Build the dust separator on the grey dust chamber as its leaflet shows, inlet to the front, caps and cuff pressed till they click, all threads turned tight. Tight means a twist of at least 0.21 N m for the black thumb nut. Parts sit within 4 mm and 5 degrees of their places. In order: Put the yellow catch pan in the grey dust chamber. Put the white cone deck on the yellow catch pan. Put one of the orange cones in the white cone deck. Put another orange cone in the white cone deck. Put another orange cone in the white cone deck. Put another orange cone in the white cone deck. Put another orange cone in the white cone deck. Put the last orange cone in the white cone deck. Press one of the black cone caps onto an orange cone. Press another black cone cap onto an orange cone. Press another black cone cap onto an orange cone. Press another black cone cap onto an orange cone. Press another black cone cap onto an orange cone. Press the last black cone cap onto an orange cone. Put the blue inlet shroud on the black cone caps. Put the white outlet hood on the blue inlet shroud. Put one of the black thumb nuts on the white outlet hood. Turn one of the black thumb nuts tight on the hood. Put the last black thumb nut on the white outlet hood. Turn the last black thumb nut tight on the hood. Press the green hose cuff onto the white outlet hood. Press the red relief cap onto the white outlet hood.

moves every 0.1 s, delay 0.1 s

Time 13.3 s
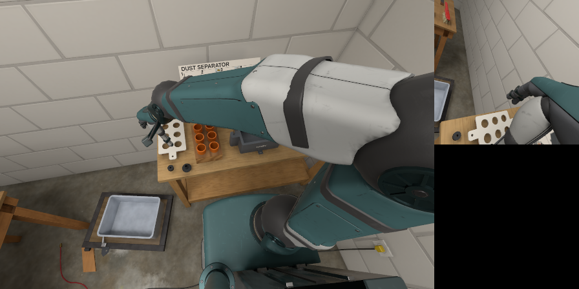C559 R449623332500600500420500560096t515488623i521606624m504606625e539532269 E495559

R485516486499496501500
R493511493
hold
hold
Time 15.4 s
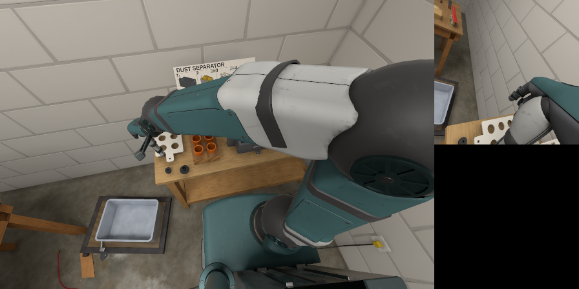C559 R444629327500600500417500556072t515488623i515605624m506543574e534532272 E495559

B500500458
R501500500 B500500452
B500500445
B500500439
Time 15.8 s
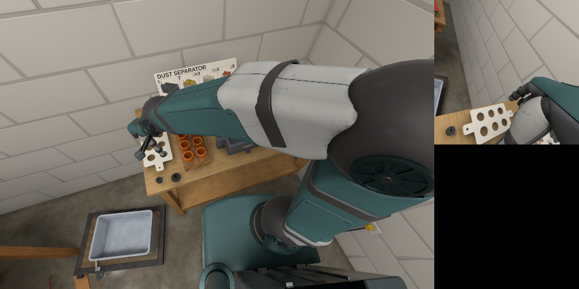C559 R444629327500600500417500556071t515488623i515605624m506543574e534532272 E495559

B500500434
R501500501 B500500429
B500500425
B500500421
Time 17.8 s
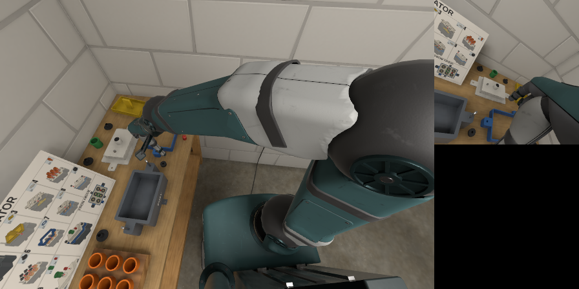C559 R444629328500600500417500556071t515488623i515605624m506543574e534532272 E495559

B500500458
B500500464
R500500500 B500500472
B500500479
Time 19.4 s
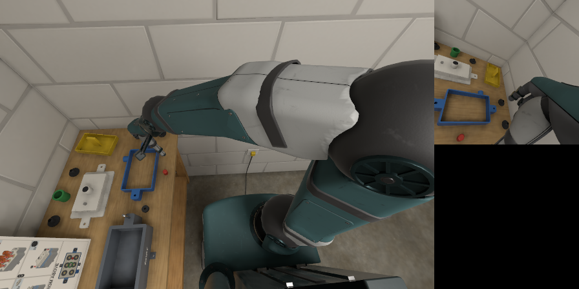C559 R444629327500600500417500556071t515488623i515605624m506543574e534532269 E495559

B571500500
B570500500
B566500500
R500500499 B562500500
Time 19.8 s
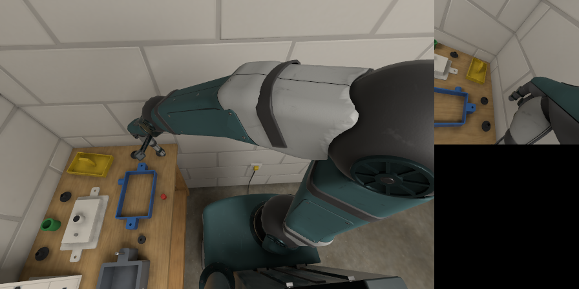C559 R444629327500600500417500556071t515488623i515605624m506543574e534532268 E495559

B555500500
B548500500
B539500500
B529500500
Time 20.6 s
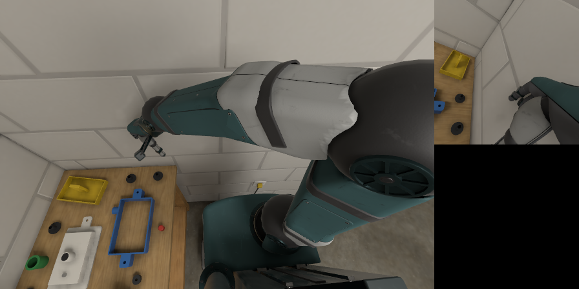C559 R444629327500600499417500556071t515488623i515605624m506543574e534532272 E495559

B500500537
R499500500 B500500551
B500500562
B500500570
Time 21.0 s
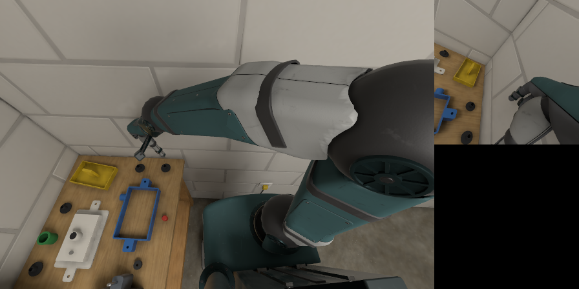C559 R443629327500600499417500556071t515488623i515605624m506543574e534532272 E495559

B500500574
R500500500 B500500576
B500500574
B500500568
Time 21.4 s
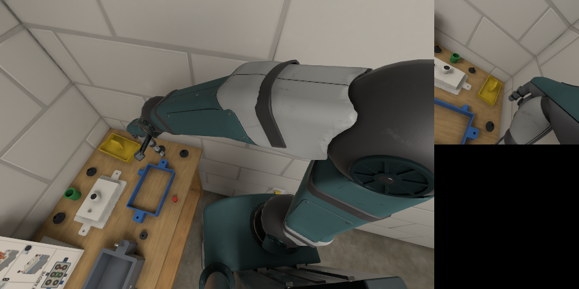C559 R443629327500600499417500556071t515488623i515605624m506543574e534532272 E495559

B500500558
B500500547
B500500533
R501500500 B500500517
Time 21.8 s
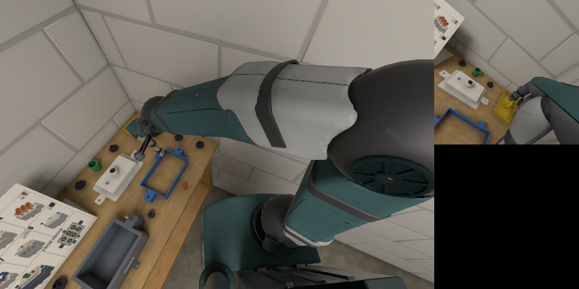C559 R443629327500600500417500556071t515488623i515605624m506543574e534532272 E495559

R501500501 B500500505
B500500501
B500500502
B500500504
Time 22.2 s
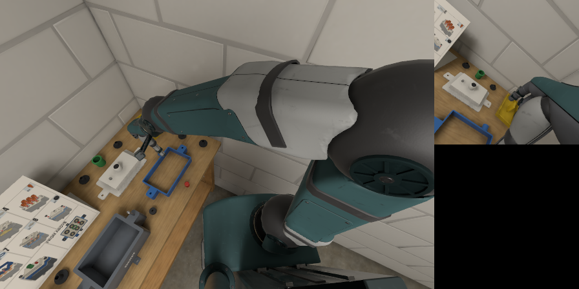C559 R444629327500600500417500556071t515488623i515605624m506543574e534532272 E495559

B500500506
B500500508
B500500510
B500500511
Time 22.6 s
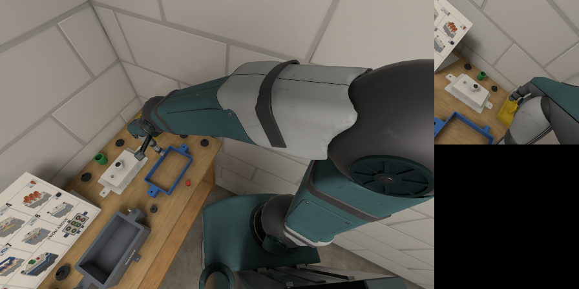C559 R444629327500600500417500556071t515488623i515605624m506543574e534532272 E495559

B500500512
B500500513
B500500515
B500500515
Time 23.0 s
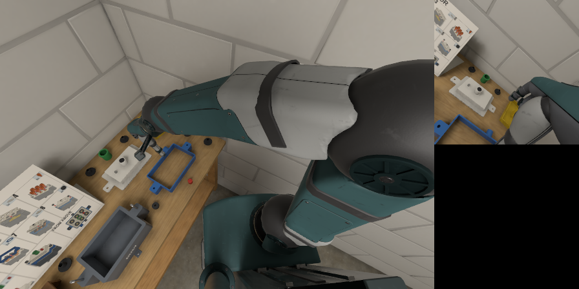C559 R444629327500600500417500556071t515488623i515605624m506543574e534532272 E495559

B500500516
B500500517
B500500518
B500500518
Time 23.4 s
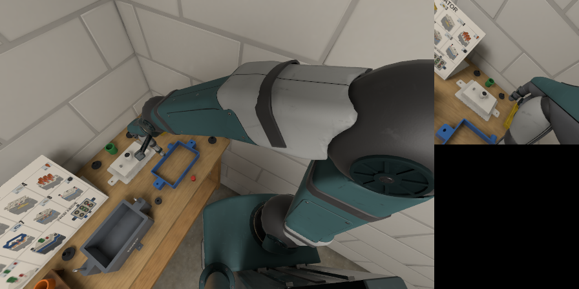C559 R444629327500600500417500556071t515488623i515605624m506543574e534532272 E495559

B500500518
B500500518
B500500518
B500500518
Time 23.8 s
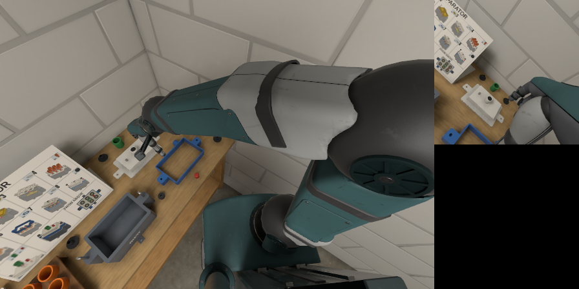C559 R444629327500600500417500556071t515488623i515605624m506543574e534532272 E495559

B500500518
B500500518
B500500518
B500500517
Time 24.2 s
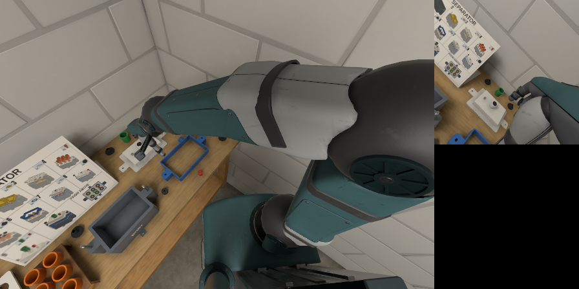C559 R444629327500600500417500556071t515488623i515605624m506543574e534532272 E495559

B500500516
B500500515
B500500514
B500500513
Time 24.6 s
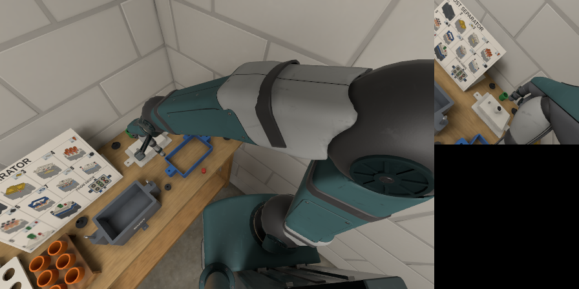C559 R444629327500600500417500556071t515488623i515605624m506543574e534532272 E495559

B500500511
B500500510
B500500509
B500500508
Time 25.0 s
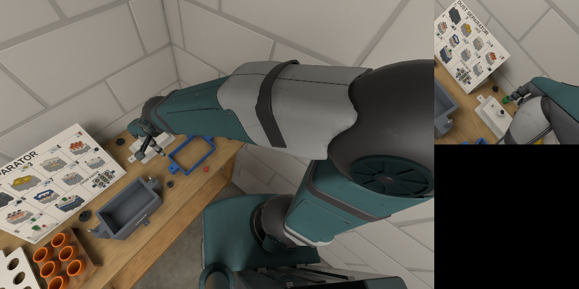C559 R444629327500600500417500556071t515488623i515605624m506543574e534532272 E495559

B500500506
B500500504
hold
hold
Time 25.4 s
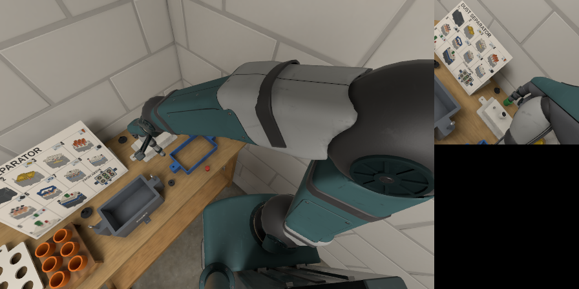C559 R444629327500600500417500556071t515488623i515605624m506543574e534532272 E495559

hold
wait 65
E509500
E532501
E565502
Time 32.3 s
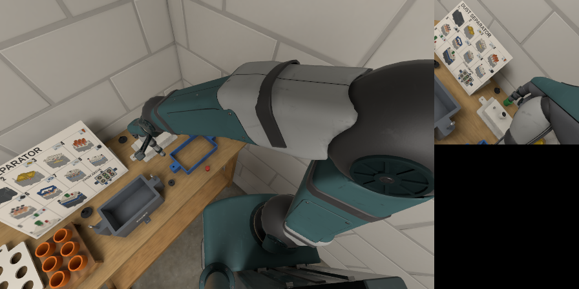C559 R444629327500600500417500556071t515488623i515605624m506543574e534532272 E496559

E600503
E627503
E642503
E643503
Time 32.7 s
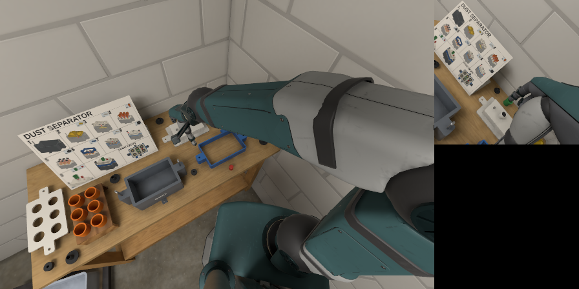C559 R478628341500600500441500581071t515488623i515605624m506543574e544532258 E515560

E629503
E602503
E566502
hold
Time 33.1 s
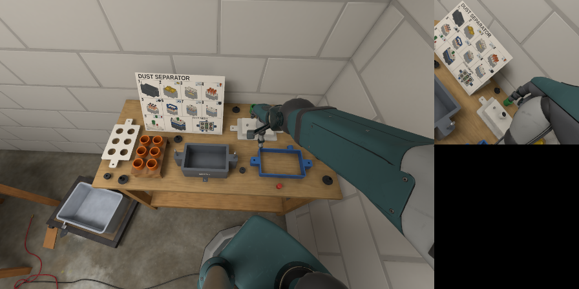C560 R538628336499600500493500600071t515488623i515605624m506543574e550532231 E547560

hold
hold
hold
hold
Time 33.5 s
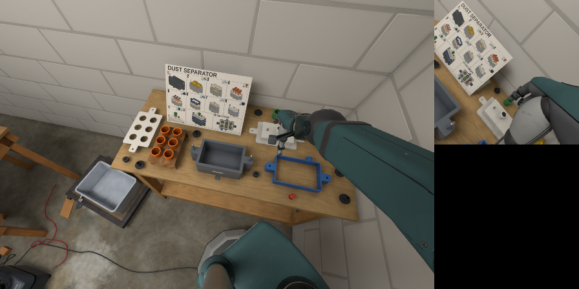C560 R549628330499600500505500600071t515488623i515605624m506543574e549532225 E554561

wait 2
R506493503500501500500t500507502i500490502
R513488507500503500500t500512502
R525493513500506500500t500511501i500491501
R537503518500509500500t500510500i500495500
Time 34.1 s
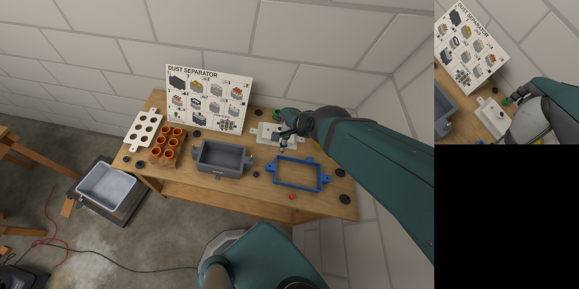C560 R552626332500600500507500600062t515493625i515598625m506543574e549532225 E554561

R544512522500511501500t500502499i500496500
R547516524501511501500t500503500i500496500
R548520523501511500500t500509501i500490501m500500499
R548522523501510500500t500501500i500499500m500501500
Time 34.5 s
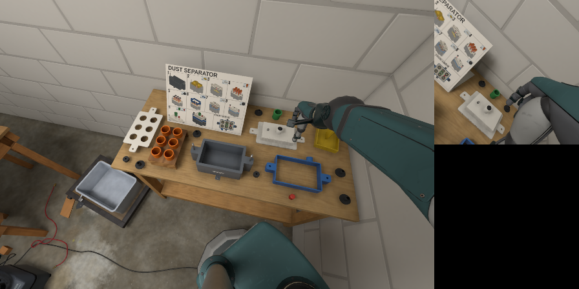C560 R567629340498600500521500598051t515501624i515592625m506543574e552533236 E554561

R548523523500509500500t500511500i500491500m500500498
R548523522500509500500t500497499i500504499m500500501
R548524522501508500500
R547524522501508500500
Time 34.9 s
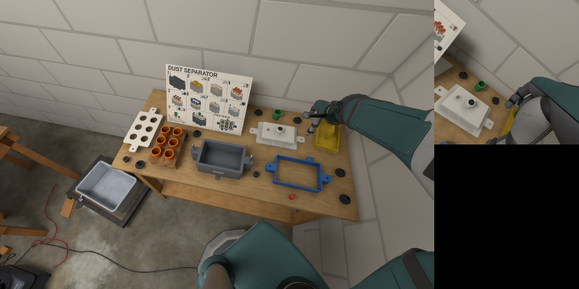C560 R586638350497600500534501594040t515509625i515585626m506543573e559539250 E554561

R546525522501508500500
R546525522501507500500
R546525521501507500500
R546525521501507500500
